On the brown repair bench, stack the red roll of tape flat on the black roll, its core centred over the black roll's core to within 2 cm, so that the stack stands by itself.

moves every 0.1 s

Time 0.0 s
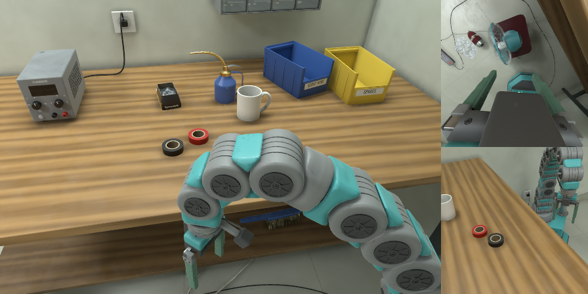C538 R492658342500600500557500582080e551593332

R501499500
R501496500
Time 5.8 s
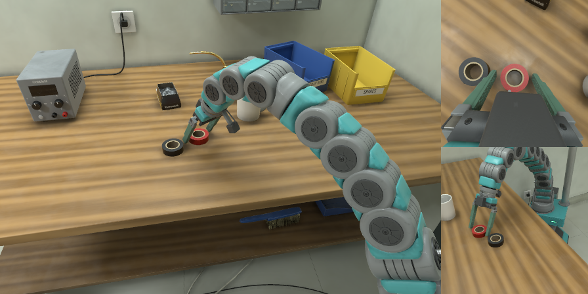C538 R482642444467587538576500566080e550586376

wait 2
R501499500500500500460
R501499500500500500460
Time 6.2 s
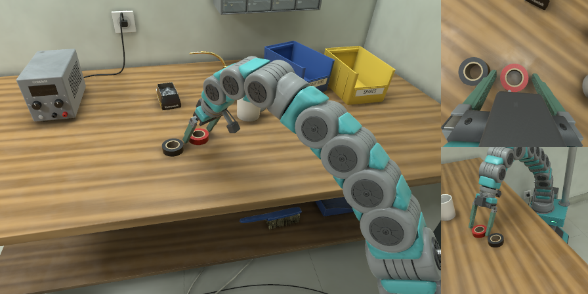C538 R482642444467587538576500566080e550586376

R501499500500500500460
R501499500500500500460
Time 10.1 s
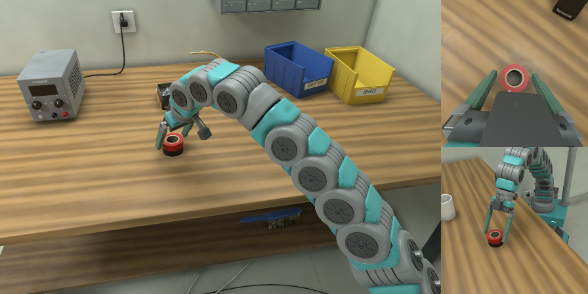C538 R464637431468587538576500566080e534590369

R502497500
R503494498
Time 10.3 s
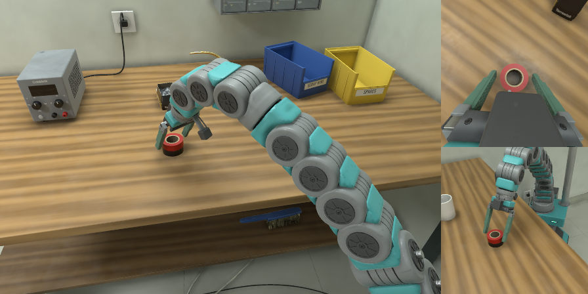C538 R464637431468587538576500566080e535589368

R505490496
R508483493
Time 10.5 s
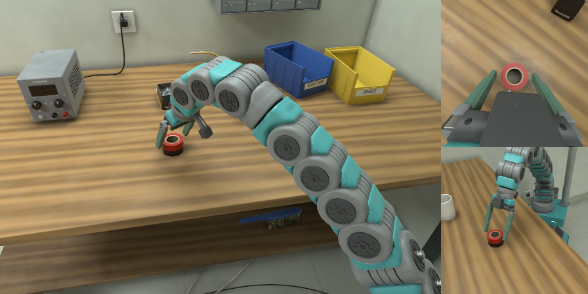C538 R465635430467587538576500566080e535588368

R511478489
R514474485
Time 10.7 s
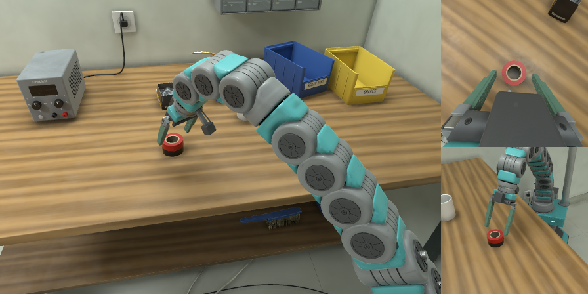C538 R467630428467586538576500566080e537586366

R517472482
R517475482
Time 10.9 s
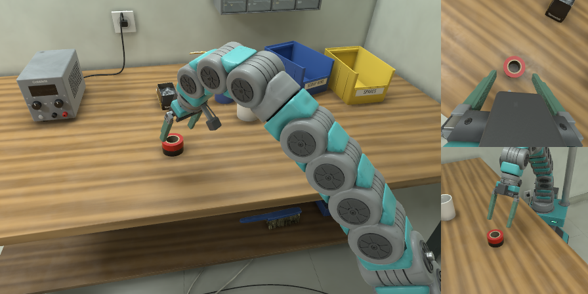C538 R471625424467587538576500566080e541582363

R515479484
R511486488
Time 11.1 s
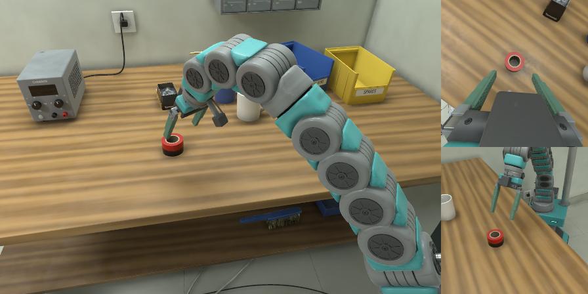C538 R474620420467586538576500566080e544578360

R508492492
R505496496
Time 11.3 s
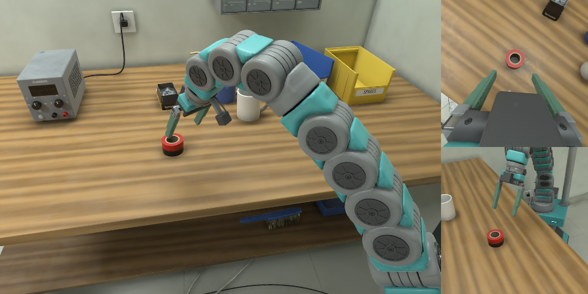C538 R475618418467587538576500566080e545577358

hold
hold
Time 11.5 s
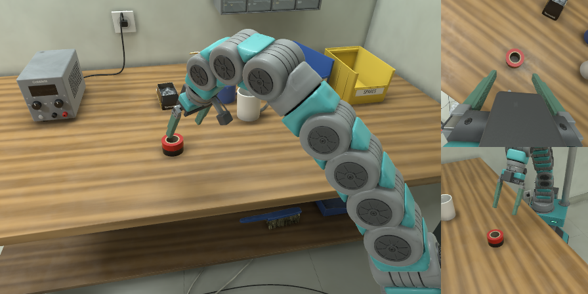C538 R476618418467587538576500566080e546577358

hold
hold
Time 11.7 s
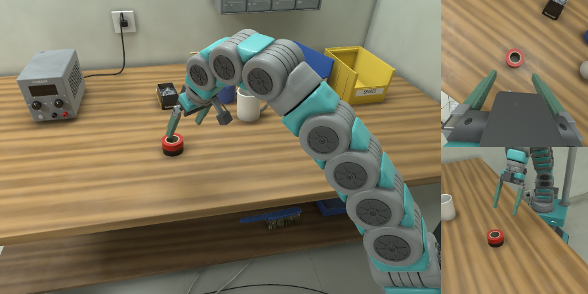C538 R476618418468587538576500566080e546577358

hold
hold
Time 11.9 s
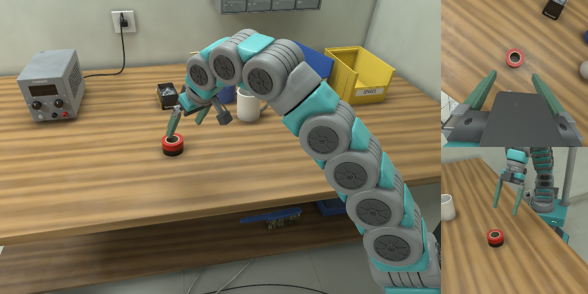C538 R476618418468587538576500566080e546577358

hold
hold
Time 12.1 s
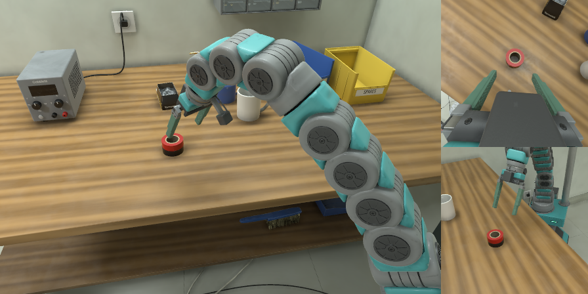C538 R476618418468587538576500566080e546577358

done
